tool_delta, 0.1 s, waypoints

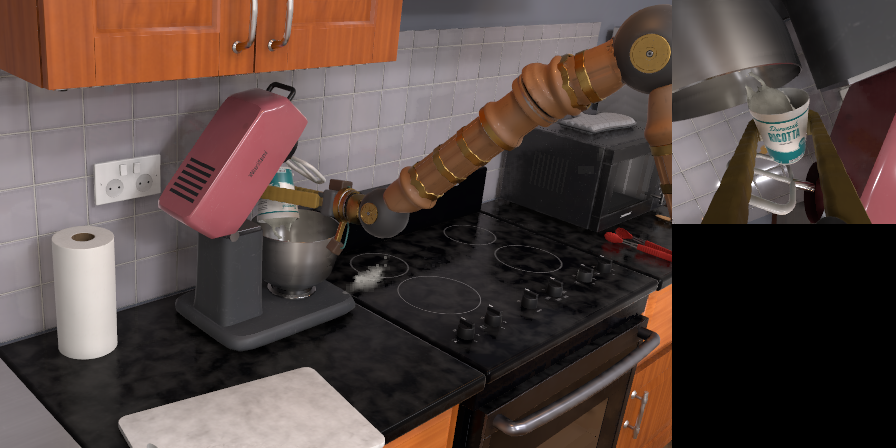R -104 541 1557, -73 14 67, -68 -24 -69, 87. Camera 806, 3 36 93, 100 -8 0

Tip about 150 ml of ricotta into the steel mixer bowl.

R528473490499500500489
